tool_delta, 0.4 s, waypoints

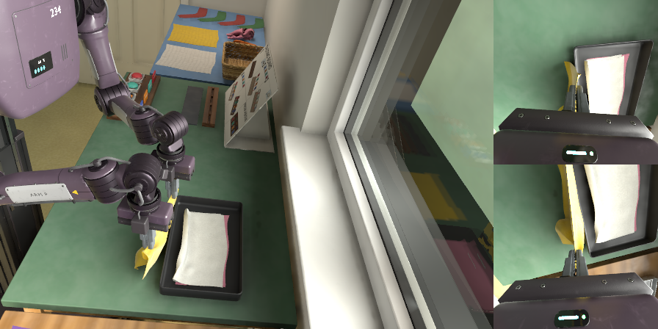R -115 731 596, 7 100 -1, 98 -7 -16, 2. L -86 732 773, 6 100 -1, 98 -7 -16, 2. Base. Camera 846, 10 61 78, 99 -16 0

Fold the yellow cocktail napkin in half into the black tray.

R504524512505499501498 L505525512505500500498 B500499499
